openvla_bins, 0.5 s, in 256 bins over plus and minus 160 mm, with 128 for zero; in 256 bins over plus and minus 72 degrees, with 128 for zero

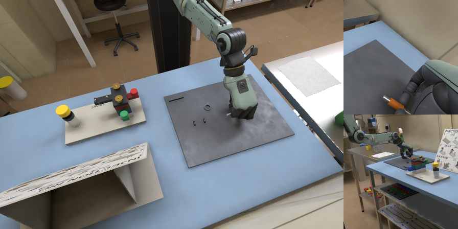R 250 -9 681, 4 53 85, 34 79 -51, 0, tips 22 42 128, 24 68 131, 8 53 80, -13 50 71. Base. Camera 600, -4 -53 -85

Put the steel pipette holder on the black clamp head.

82 105 92 128 128 128 0 128 128 128 128 128 128 128 128 128 128 128 128 128 128 128
